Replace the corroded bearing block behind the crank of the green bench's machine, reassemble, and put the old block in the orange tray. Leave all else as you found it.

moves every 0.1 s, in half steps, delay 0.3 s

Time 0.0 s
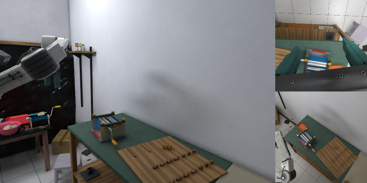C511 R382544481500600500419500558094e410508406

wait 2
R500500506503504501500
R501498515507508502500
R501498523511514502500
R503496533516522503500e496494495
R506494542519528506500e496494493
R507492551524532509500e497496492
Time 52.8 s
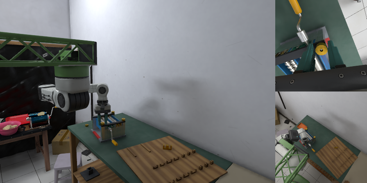C511 R447609505499600500402499482031e365556499

R500500500500606500500e498488501
R500500500502606499500
R500498500502606499500
R500498500500606500500e496486499
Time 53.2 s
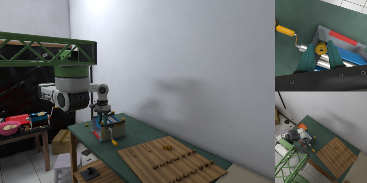C511 R447609505499600500418500557031e365554499

R500500500500606500500
R500500500500606500500
R499500498500608500500
R499498498500608500500e497490499
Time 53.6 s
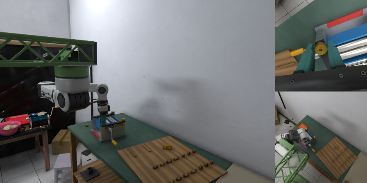C511 R447609505500600501482499598031e365552499

R500500500500606500500
R500500500500606500500e500504500
R502500499500606500500
R500498500502606499500
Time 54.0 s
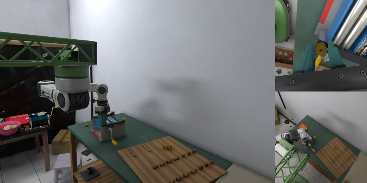C511 R447609505500600500557500582031e364551499

R500498500502606499500
R500500500500600500500
R500500500500564500500
R499500498500524500500
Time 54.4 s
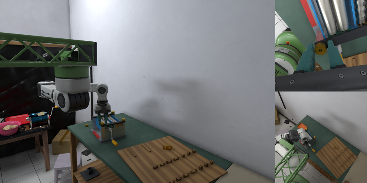C511 R447609505501600500598499518031e364552499

hold
R500498500500500500469
hold
hold
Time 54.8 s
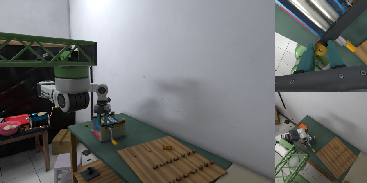C511 R447609505501600500599499489031e364552499

R500500500
hold
hold
hold
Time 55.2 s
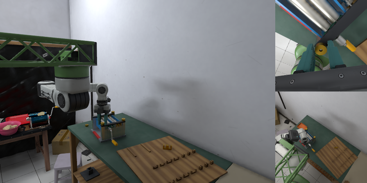C511 R447609505500600500599500489026e364552499

hold
R502500499500456500500e498496501
R502500499500412500500
R502500499500394500500
R502500499500392500500
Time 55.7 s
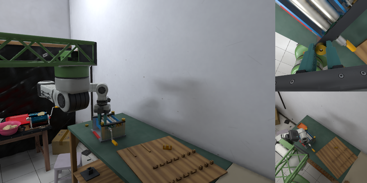C511 R447609505500600500600500501025e364551499

R502500499500392500500e498506501
R502500499500392500500
R502500499500392500500
R502500499500394500500e501508502
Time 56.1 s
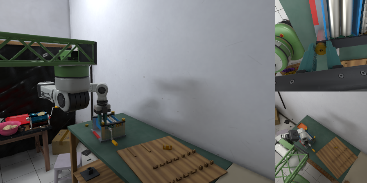C511 R447609505500600501570499571025e364553499

R502500499500394500500
R502500499500392500500
R502500499499392498500e504512499
R503500501499392498500
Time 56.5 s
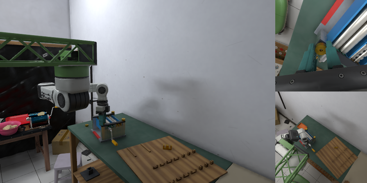C511 R447609505500600501500499600025e365554499

R503500501500392500500
R503500501500392500500e501508502
R503500501500392500500
R503500501500392500500
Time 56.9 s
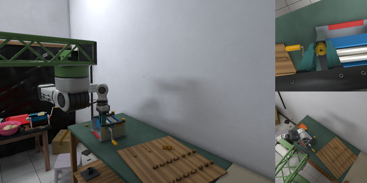C511 R447609505499600500429499571025e365557499

R501500502502392499500
R501500502502392499500e504510499
R500500500500392500500
R500500500500392500500e502502499
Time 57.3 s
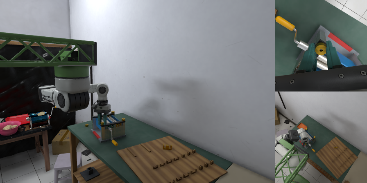C511 R447609505499600500400499500025e366560499

R500500500500392500500e496474501
R500500500500394500500
R500500500500394500500e500494500
R500500500500400500510
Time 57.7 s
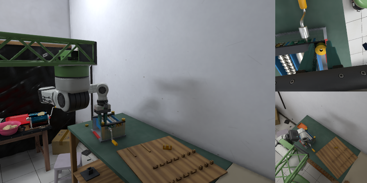C511 R447609505500600500430499429025e365558499

R500500500500436500506
R500500500500476500500
hold
hold
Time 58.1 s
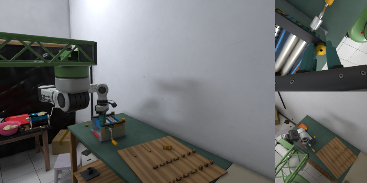C511 R447609505500600500488500401025e365558499

hold
R500498500500508500500
R500498500500544500500
R500500500500582500500e501488502
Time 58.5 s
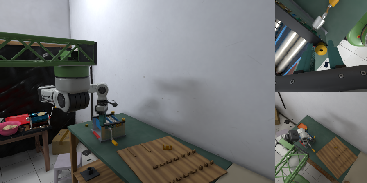C511 R447609505500600500490499401031e365559499

R500500500500602500500
R500500500500606500500
R500500500500606500500e501488502
R500500500500606500500
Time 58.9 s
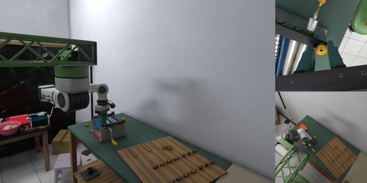C511 R447609505500600500443499418031e365557499

R500498500500608500500
R500498500500608500500e498490501
R500498500500606500500
R500500500500606500500e498486501
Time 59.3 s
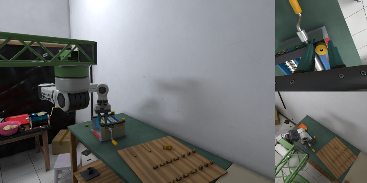C511 R447609505499600500402499482031e365555499

R500500500500606500500
R499500498500606500500
R501500497500606500500
R500500500500606500500e500490500
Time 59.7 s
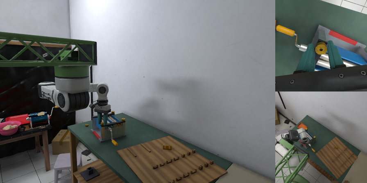C511 R447609505499600500418499557031e365553499

R500500500500606500500
R500498500499606498500
R500498500499608498500
R500500500502608499500
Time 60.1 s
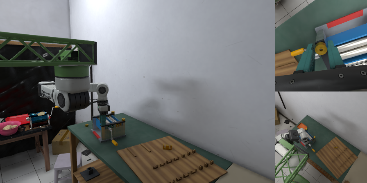C511 R447609505500600500482499598031e365551499

R500500500502606499500
R500500500500606500500
R500498500500606500500
R499500498500606500500
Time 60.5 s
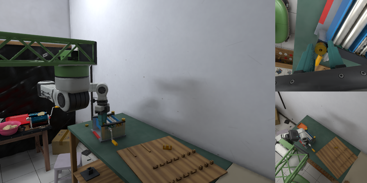C511 R447609505501600500557499582031e364552499

R499500498500606500500
R500500500500600500500
R500498500500564500500e498490501
R500498500
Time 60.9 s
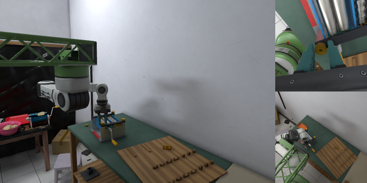C511 R447609505501600500598500518031e364551499

hold
R502500499502500499469
hold
hold
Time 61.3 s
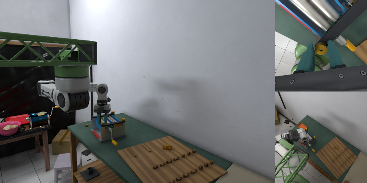C511 R447609505500600499599500490031e364550499

hold
hold
hold
R502500499500492500500
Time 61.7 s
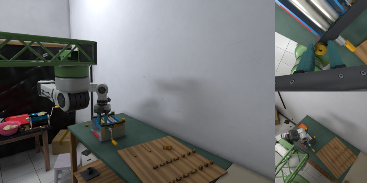C511 R447609505500600500599500490027e364550499

R500500500500456500500
R500500500499418498500
R502498499499398498500e502504499
R502498499500394500500
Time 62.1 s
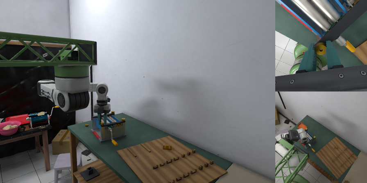C511 R447609505500600500600500503025e364550499

R502498499500394500500
R502498499499394498500
R500498500500392500500e500506500
R500498500500392500500
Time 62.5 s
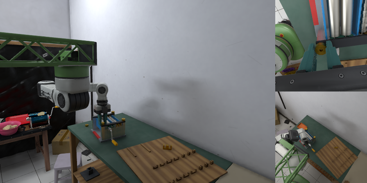C511 R447609505500600501570500571025e365552499

R500498500500394500500
R502498499500394500500e501506502
R500498500500394500500
R500498500500394500500
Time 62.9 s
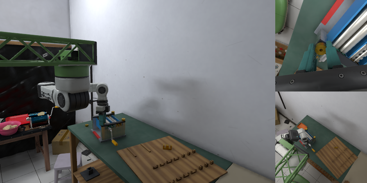C511 R447609505500600501499499600025e365554499

R500498500500392500500e500508500
R500498500500392500500
R500498500500394500500
R500498500500394500500e500506500
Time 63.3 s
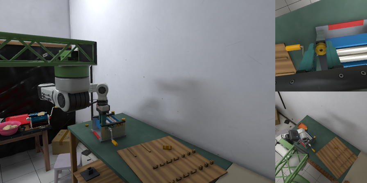C511 R447609505499600500429499570025e365556499

R500498500500394500500
R500498500500394500500
R500498500500392500500
R500498500500392500500e502508499
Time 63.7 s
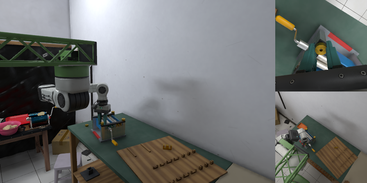C511 R447609505499600500400499499025e365558499

R502498499500394500500
R502498499500394500500
R500498500500394500500e502510499
R500498500500400500510
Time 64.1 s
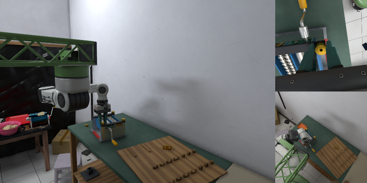C511 R447609505499600500430499429025e366560499

R500498500500436500506
R502498499500476500500
hold
R500500500
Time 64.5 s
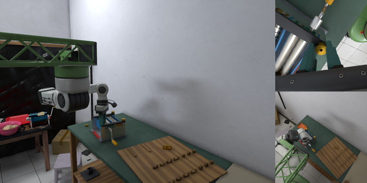C511 R447609505500600500488500401025e366563498

hold
hold
hold
hold
hold
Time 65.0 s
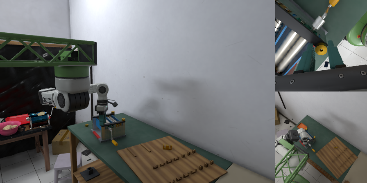C511 R447609505500600500490500401031e366563499

R500498500500544500500
R500498500500590500500e496484501
R500500500500608500500
R500500500500608500500
R499500498500610500500e498488501
R499500498500610500500
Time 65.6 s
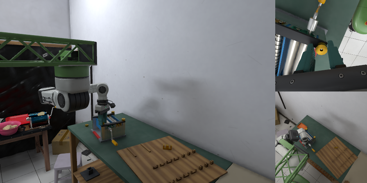C511 R447608505499600500442500419031e366560499

R500500500500610500500
R500498500500608500500e498486501
R500498500500608500500
R500500500500610500500
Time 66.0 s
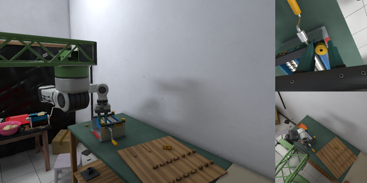C511 R447609505499600500401499486031e365559499

R500500500500610500500e500490500
R500498500500608500500
R500500500500608500500e496486499
R500500500500610500500
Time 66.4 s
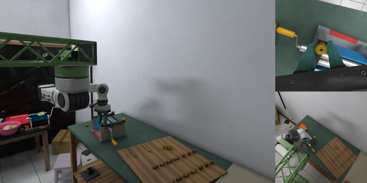C511 R447609505500600500421499561031e365556499

R500498500500610500500
R500498500500610500500e496490499
R500500500502610499500
R500500500500608500500
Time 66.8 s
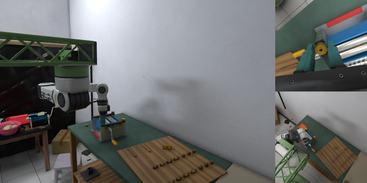C511 R447608505500600500489500599031e365554499

R502500499500608500500e498492501
R502500499500610500500
R499498498500610500500
R500498500500610500500e496490499
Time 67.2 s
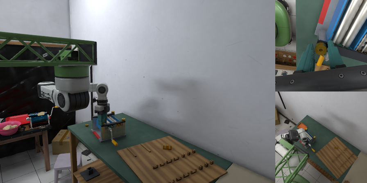C511 R447609505500600500564500577031e365552499

R500500500500610500500
R500500500500608500500e500506500
R500500500500608500500
R500500500500602500500
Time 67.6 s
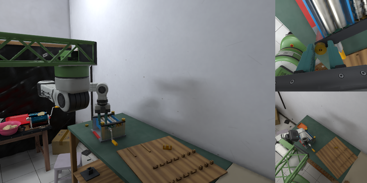C511 R447609505500600500600500506031e365550499

R499500498500566500500
hold
hold
R500498500500500500469
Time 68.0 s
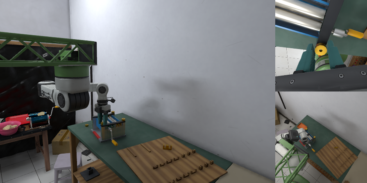C511 R447609505500600500582500442031e365552499

hold
hold
R500500500
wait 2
R502500499499492498500
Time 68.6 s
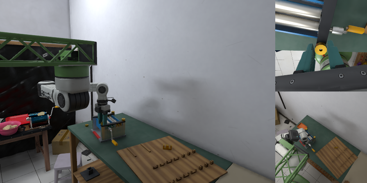C511 R447608505500600500581500441029e365552499

R500500500499454498500
R500500500500414500500
R502500499500396500500
R502500499500392500500e503506501
